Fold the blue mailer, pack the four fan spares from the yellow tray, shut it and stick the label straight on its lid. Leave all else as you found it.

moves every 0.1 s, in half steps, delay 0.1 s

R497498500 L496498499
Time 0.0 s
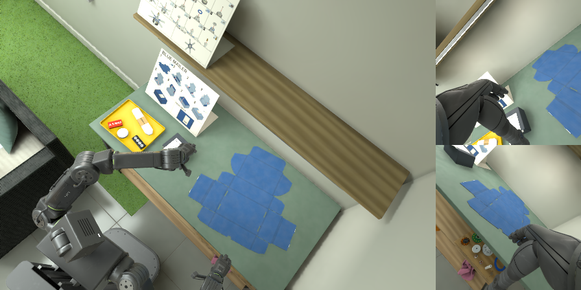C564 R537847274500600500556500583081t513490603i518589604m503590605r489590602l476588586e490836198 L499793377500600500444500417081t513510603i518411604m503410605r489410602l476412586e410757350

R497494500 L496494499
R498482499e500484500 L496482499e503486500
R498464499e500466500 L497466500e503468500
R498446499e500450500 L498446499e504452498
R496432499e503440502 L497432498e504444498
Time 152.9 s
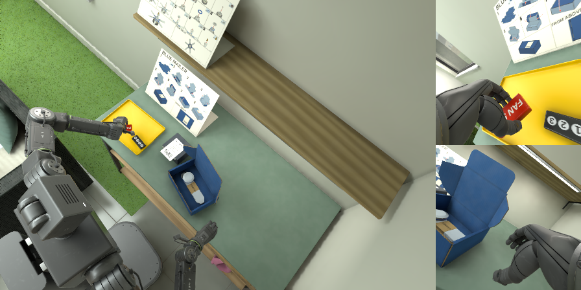C564 R523843314513593535572466561052t512507605i518571605m503571605r490572602l477574592e496790211 L419855442504600507502507400035t513485604i518438605m503438606r490438602l477443592e352776403

L599474403511552493500
L599474403509552495500
L600474404511552493500
L600472404511552493500
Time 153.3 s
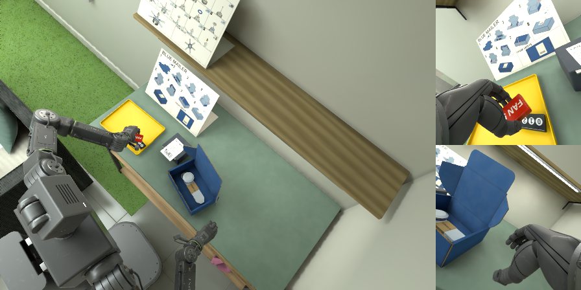C564 R523842314513593535572466561052t512507605i518571605m503571605r490572602l477574592e496790211 L435851427509599511475513404035t512485604i518438605m503438606r489438602l477443592e355779403

L599472406511550493500
L599472406511550493500e547530500
L598474407511552493500e551528501
L598476410511552493500e554526501
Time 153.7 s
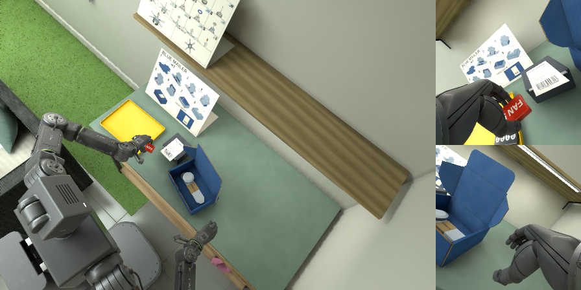C564 R523842314513593535572466561052t512507605i518571605m503571605r490572602l477574592e496790211 L451847412516598514450520416035t512485604i518438605m503438606r489438602l477443592e361784402

L594482414509552495500e554526498
L589488423509552495500e555524496
L586494431511552493500e552520497
L584498437511552493500
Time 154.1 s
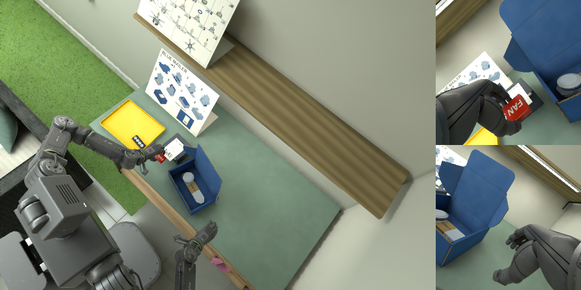C564 R523842314513593535572466561052t512507605i518571605m503571605r490572602l477574592e496790211 L467844399522596514429526435035t512485604i518438605m503438606r489438602l477443592e369788402

L584502440511552493500
L584504440511550493500
L589504436509548495500
L598506426507536495500e589520483
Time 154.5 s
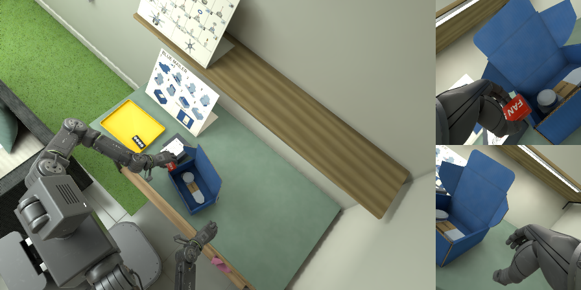C564 R523842314513593535572466561052t512507605i518571605m503571605r490572602l477574592e496790211 L481845389529595513415532458035t512485604i518438605m503438606r489438602l477443592e378791401

L609506416504524498500
L615508408
L616510407
L607520412497496503500e620532433
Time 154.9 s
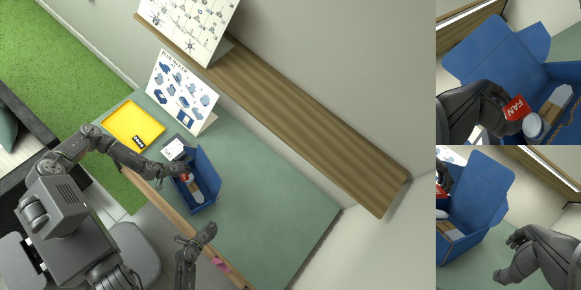C564 R523842314513593535572466561052t512507605i518571605m503571605r490572602l477574592e496790211 L498846377532594511410533471035t512485604i518438605m503438606r489438602l477443592e393795397

L592530423494490511500t501479495
L563550449491484521500
L536566473486478530500
L513576490483474536500
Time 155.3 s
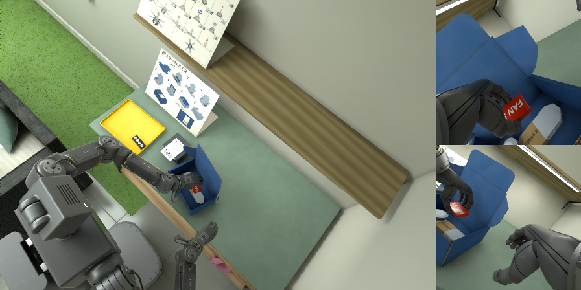C564 R524843314513593535572466561052t512507605i518571605m503571605r490572602l477574592e496790211 L512852365525596509410526466035t513485604i518438605m503438605r489438602l477443592e411800387

L504578498482472537500
L499572502486476533500
L499562502488482527500
L497548500
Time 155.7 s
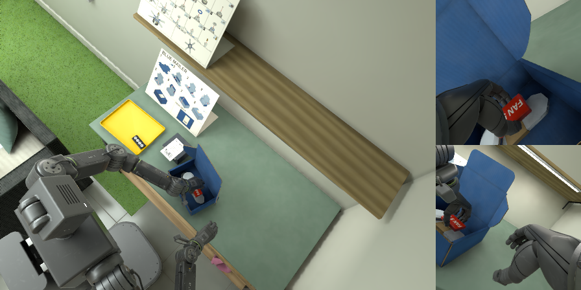C564 R523843314513593535572466561052t512507605i518571605m503571605r490572602l477574592e496790211 L513864365505600502412505452035t513485604i518438605m503438605r489438602l477443592e420801378

L497536500496494507500
hold
L497510500
hold
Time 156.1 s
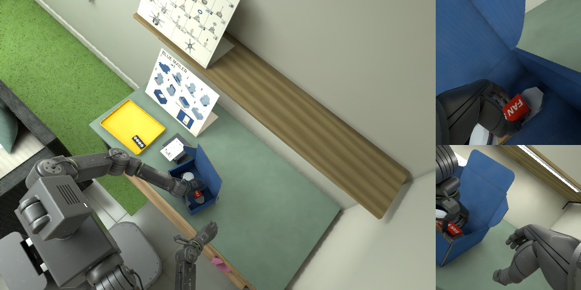C564 R523842314513593535572466561052t512507605i518571605m503571605r490572602l477574592e496790211 L513870364500600500414500449035t513485604i518438605m503438605r489438602l477443592e423802374

hold
hold
L499500502
hold
hold
L497500500
L497498500
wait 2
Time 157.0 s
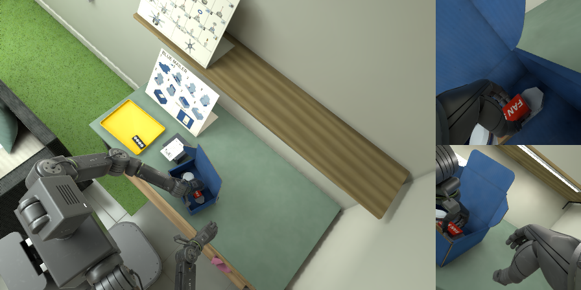C564 R523843314513593535572466561052t512507605i518571605m503571605r490572602l477574592e496790211 L513870365500600500414500449035t513486604i518438605m503438605r489438602l477443592e424802374

hold
L497498500
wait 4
Lt501488498i500506499m500504499r500501500
Lt500499500i500501500m500501500r500501500
Lt500501500i500499500m500499500r500499500l500499500
Lt500501500i500498500m500498500r500498500l500498500
Lt500501500i500498500m500497500r500497500l500497500
Lt500502500i500497500m500497500r500497500l500496500
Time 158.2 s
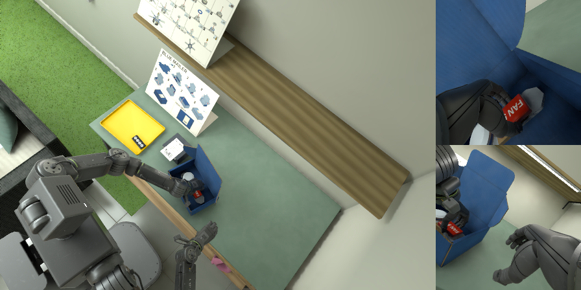C564 R523843314513593535572466561052t512507605i518571605m503571605r490572602l477574592e496790211 L513870365500600500414500449039t513488605i518436605m503437605r489437602l477441592e423802374

Lt500506500i500493500m500492500r500492500l500488500
Lt500510500i500488500m500488500r500488500l500482499
hold
Lr500494500
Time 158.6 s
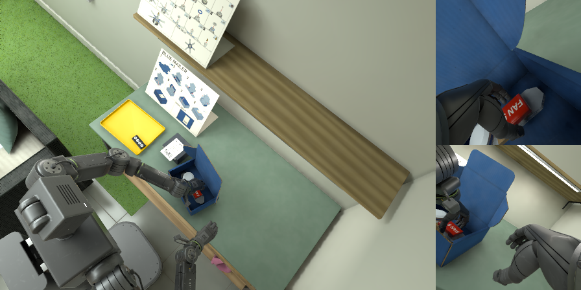C564 R523843314513593535572466561052t512507605i518571605m503571605r490572602l477574592e496790211 L513870365500600500414500449056t513495605i518427606m503426606r489427602l477425591e423802374

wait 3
Lt500499500
L497492500
L497476500
L494454501501504493500
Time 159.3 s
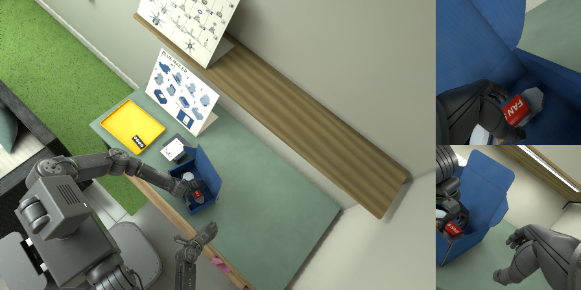C564 R523843314513593535572466561052t512507605i518571605m503571605r490572602l477574592e496790211 L513870365500600500414500449062t513498605i518423605m503423605r489423602l477422590e423802374

L494434501503512481500
L493420499504518470500
L493412499506524461500
L483414504508524460500e437492557
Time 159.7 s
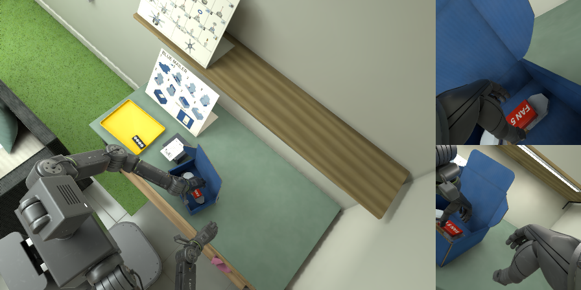C564 R524843314513593535572466561052t512507605i518571605m503571605r490572602l477574592e496790211 L513861365507600501412507453062t513498605i518423605m503423605r489423602l477422590e419802379

L465420517508524462500
L438436534510520469500
L408458554511514481500
L389476569510508490500
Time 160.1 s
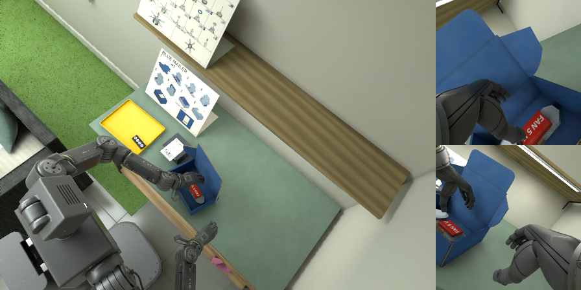C564 R524843314513593536572466561052t512507605i518571605m503571605r490572602l477574592e496790211 L510848367528596504410527465062t513498605i518423605m503423605r489423602l477422590e408800388

L377488577511504496500e376468556
L376494584510502498500e377458551
L378498591508502499500
L387498601
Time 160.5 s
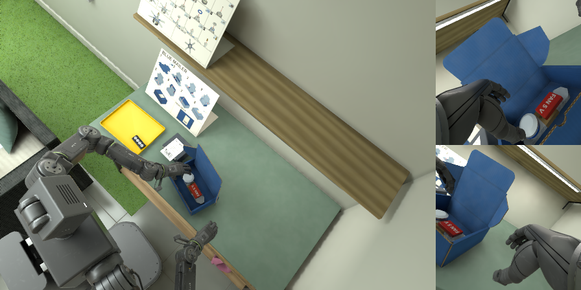C564 R523842314513593535572466561052t512507605i518571605m503571605r490572602l477574592e496790211 L492845378532594508411533470062t513498605i518423605m503423605r489423602l477422590e389796397

L400498612504500501500
L406500617500496503500
L409504616496492507500
L402510611493484512500e435436519
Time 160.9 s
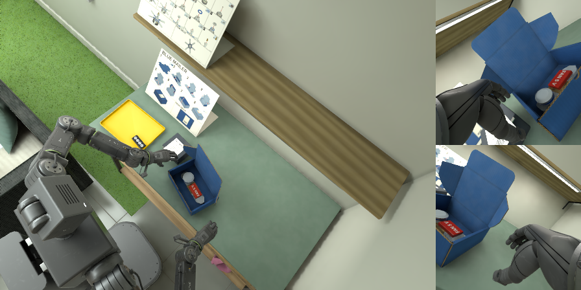C564 R523842314513593535572466561052t512507605i518571605m503571605r490572602l477574592e496790211 L476845395532594511411534471062t513498605i518423605m503423605r489423602l477422590e371788403

L396518603489476519500
L390522598488468524500
L388524591485464527500
L385528589486462530500
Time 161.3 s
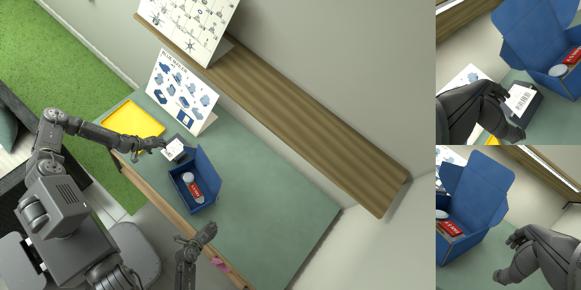C564 R523842314513593535572466561052t512507605i518571605m503571605r490572602l477574592e496790211 L460847412523597509412525460062t513498605i518423605m503423605r489423602l477422590e361778405

L386530587484462528500
L398542579485466527500
L416562563488474521500
L442576545493482515500
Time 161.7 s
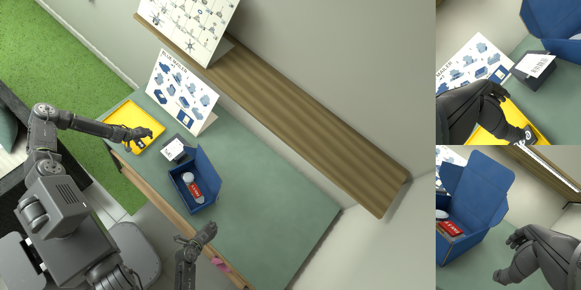C564 R523842314513593535572466561052t512507605i518571605m503571605r490572602l477574592e496790211 L442853426507600503419507441062t513498605i518423605m503423605r489423602l477422590e355772406

L467578524
L484564510
L494538501500498503500
L497518497
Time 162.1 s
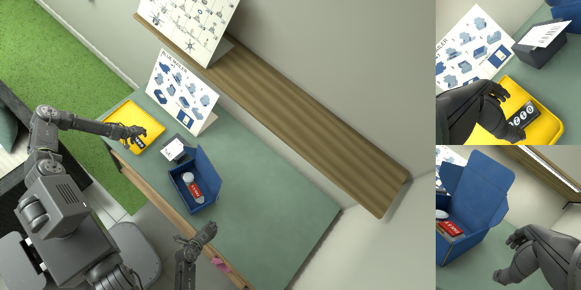C564 R523842314513593535572466561052t512507605i518571605m503571605r490572602l477574592e496790211 L434864432500600500424500435062t513498605i518423605m503423605r489423602l477422590e357776405

hold
hold
hold
L498510499t500498500i500502500m500502500r500502500l500502501
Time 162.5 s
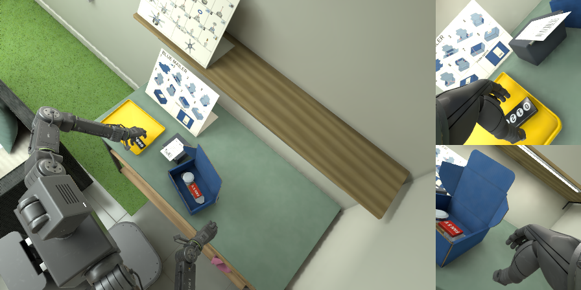C564 R523842314513593535572466561052t512507605i518571605m503571605r490572602l477574592e496790211 L434867432499600500424500435062t513498605i518423605m503423605r489423602l477422590e358777405

L498522499500498500500t500492500i500507500m500508500r500508500l500507501
L498530499t500488500i500512500m500512500r500512500l500512501e517516498
L498532499t500489500i500511500m500512500r500512500l499512500
L500524500t500489500i500512500m500512500r500512500l499511500
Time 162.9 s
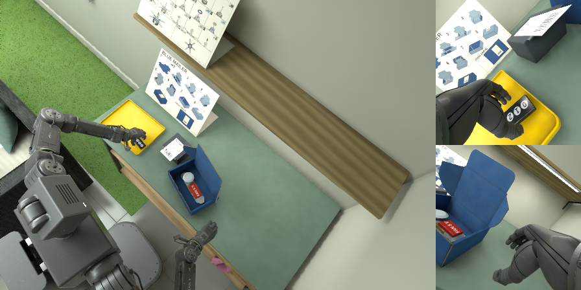C564 R523842314513593535572466561052t512507605i518571605m503571605r490572602l477574592e496790211 L434870432499600500425499434044t513489605i518433606m503432606r489432602l477432592e359779404

Lt500492500i500505500m500506500r500505500l500505500
L498504499t500501500i500505500m500502500r500504500l500504500
Lt500494499i500503499m500502499r500501500l500504500
Lt501485496i500507498m500504498r500502500
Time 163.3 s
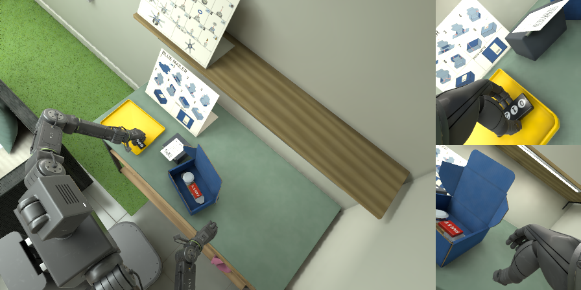C564 R523842314513593535572466561052t512507605i518571605m503571605r490572602l477574592e496790211 L434872432499600500425500434034t513486605i518440606m503439606r489440602l477440592e360780404

Lt502478494i500509497m500505498r500502499
Lr500503499
Lt501479495i499512498m500507499l500502500
hold
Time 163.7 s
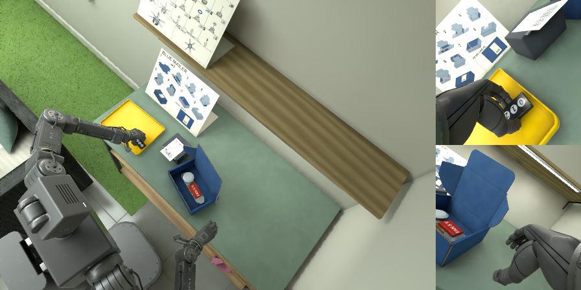C564 R523842314513593535572466561052t512507605i518571605m503571605r490572602l477574592e496790211 L434873432499600500425499434031t514483604i518439605m503439605r489440602l477443592e360780404

Lt500480495
L498488499
L498470499
L504446495501500498500
L509424489503502497500
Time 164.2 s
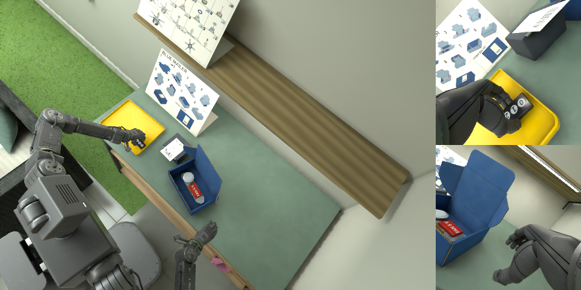C564 R523842314513593535572466561052t512507605i518571605m503571605r490572602l477574592e496790211 L434871432499600500425500434031t513483604i517440606m503440606r489440602l477444592e360779404

L526416469504506493500
L550420443506514489500
L572432417507520485500
L586440402510526482500
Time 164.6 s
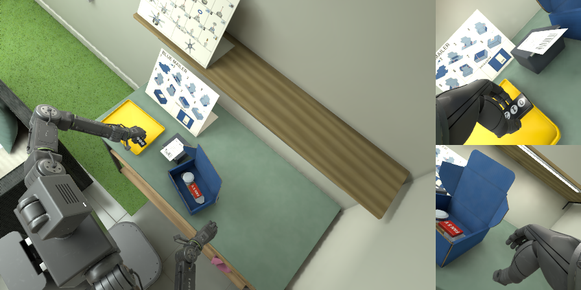C564 R523842314513593535572466561052t512507605i518571605m503571605r490572602l477574592e496790211 L437859428502600502423503436031t513483604i517440606m503440606r489440602l477444592e356774405

L593444398511528481500e524518502
L594444393512528479500e533524501
L597448396511528478500e543530502
L601456397509526479500e554540498
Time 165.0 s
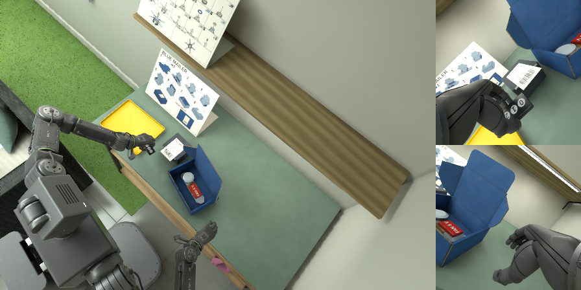C564 R523842314513593535572466561052t512507605i518571605m503571605r490572602l477574592e496790211 L452850413512599507416514448031t513483604i517440606m503440606r489440602l477444592e359777405

L607468402508524481500e570550493
L615482405510522482500t499480495i500512497m501507498e585558488
L619494409508520484500
L622502412507520485500
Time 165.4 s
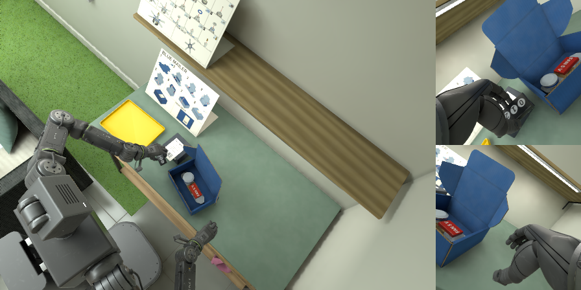C564 R523842314513593535572466561052t512507605i518571605m503571605r490572602l477574592e496790211 L469845398524597509412526461031t513483604i517440606m503440606r489440602l477444592e369784405

L622504412507516488500
L619506409e616554461
L618508405e620548452
L616508404e624540444
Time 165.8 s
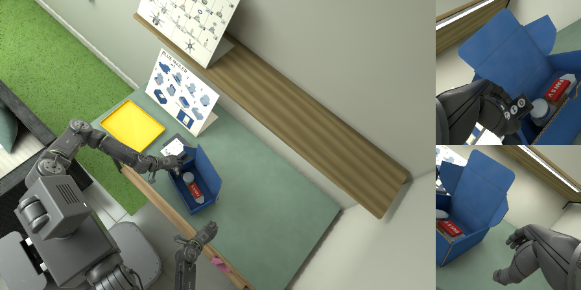C564 R523843314513593535572466561052t512507605i518571605m503571605r490572602l477574592e496790211 L491845382531594511410533471031t513483604i517440605m503440606r489440602l477444592e391795398

L611514407499498502500e623534436
L599522416496494507500
L576536436492488516500
L548550461488482527500
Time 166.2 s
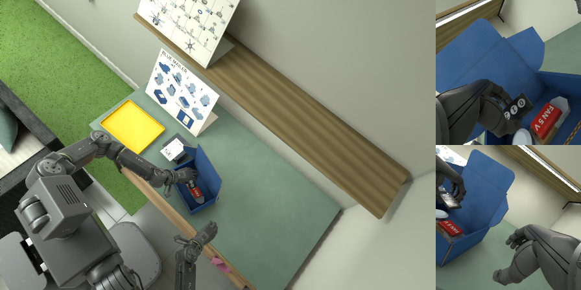C564 R523843314513593535572466561052t512507605i518571605m503571605r490572602l477574592e496790211 L507848369531595511410532470031t513483604i517440605m503440606r489440602l477444592e405799391

L523560485485476534500
L508566496482474537500
L502562501485474534500
L500556500487478528500
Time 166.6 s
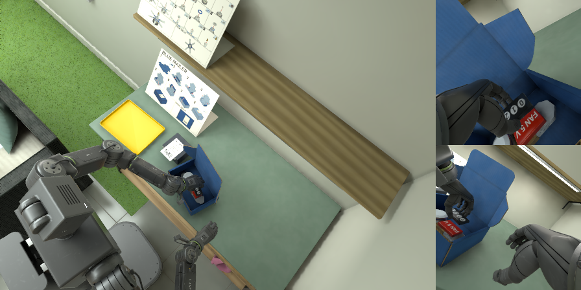C564 R523843314513593535572466561052t512507605i518571605m503571605r490572602l477574592e496790211 L513857365514599506410515458031t513483604i517440605m503440606r489440602l477444592e417801382

L498546499492486519500
L497538500495492512500
L497526500
L496516502
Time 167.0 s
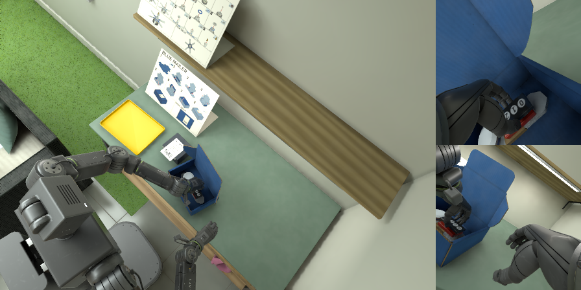C564 R524843314513593535572466561052t512507605i518571605m503571605r490572602l477574592e496790211 L513865364500600501414501449031t513483604i517440605m503440606r489440602l477444592e422802376

hold
hold
hold
L499500502
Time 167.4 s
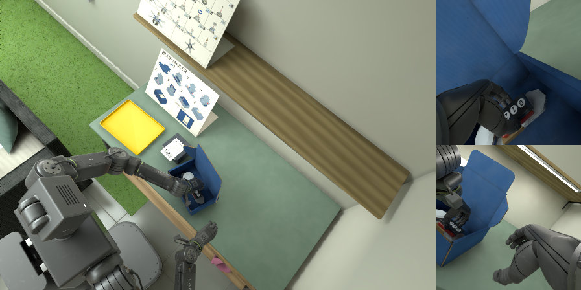C564 R523842314513593535572466561052t512507605i518571605m503571605r490572602l477574592e496790211 L513867365500600501414500449031t513484604i517440605m503440605r489440602l477444592e423802375

hold
hold
L497500500
L497498500
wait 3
Lt500480495i500510498m500506498r501502500
Lt500490498i500505499m500503499r500501500
Lt500501500i499500500m501500500r499500500
Li500499500m500499500r500499500l500499500
Lt500501500i500498500m500498500r500498500l500498500
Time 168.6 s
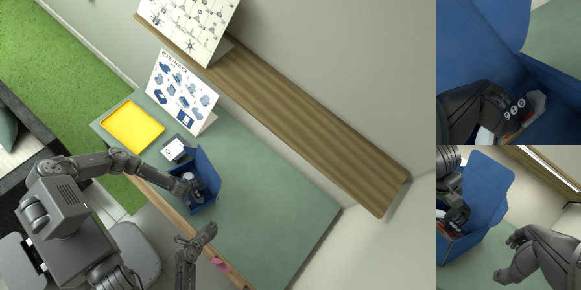C564 R523843314513593535572466561052t512507605i518571605m503571605r490572602l477574592e496790211 L513866365499600501414500449034t513486604i517439605m504439606r489439602l477444592e423802375

Lt500501500i500498500m500498500r500497500l500497500
Lt500503500i500497500m500497500r500496500l500496500
Lt500508500i500492500m500491500r500491500l500486500
Lt500512500i500487500m500487500r500487500l499481499
Lt500515500i500483500m500484500r500484500l499481497
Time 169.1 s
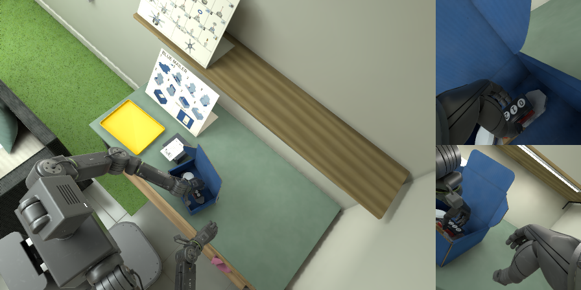C564 R523843314513593535572466561052t512507605i518571605m503571605r490572602l477574592e496790211 L513867365499600501414500449046t513491605i517433606m504432606r489432602l477433592e423802375

Lt500516499i500483499m500483499r501484500l500485495
Lt500513498m500486499r501486500l501491495
Lt500507499i500493499l500493496
Lm500496500l500496498
